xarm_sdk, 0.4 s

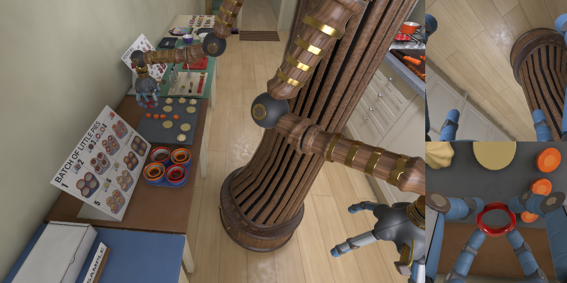R 578 -532 68, 0 0 -100, 91 42 0, 54, tips 0 -37 179, 37 0 178, 0 37 179, -38 0 178. L 110 588 224, 0 0 -100, 97 -25 0, 195, tips 0 110 179, 110 0 179, 0 -110 179, -110 0 179. Base. Camera 580 623 841, -23 -66 -72, -94 34 -1
right.set_servo_cartesian([578.0, -531.6, 67.5, 179.9, 0.1, 114.9])
right.set_gripper_position(236)
right.move_thumb(0.0, -36.8, 178.7)
right.move_index(37.0, -0.4, 178.4)
right.move_middle(-0.1, 37.2, 178.6)
right.move_ring(-37.7, -0.1, 178.0)
left.set_servo_cartesian([109.9, 588.1, 223.7, 179.9, -0.1, 75.5])
left.set_gripper_position(850)
left.move_thumb(0.0, 109.7, 178.9)
left.move_index(109.8, 0.0, 178.8)
left.move_middle(0.0, -109.8, 178.8)
left.move_ring(-109.8, 0.0, 178.8)
base.move(0.0, 0.0, 0.0)

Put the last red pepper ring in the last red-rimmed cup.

right.set_servo_cartesian([581.6, -453.1, 94.5, 179.8, 0.2, 115.3])
right.set_gripper_position(172)
right.move_thumb(0.0, -32.7, 177.3)
right.move_index(29.8, -0.2, 175.8)
right.move_middle(-0.2, 30.6, 176.3)
right.move_ring(-32.4, -0.1, 175.9)
left.set_servo_cartesian([109.7, 588.5, 223.4, 179.9, -0.1, 75.5])
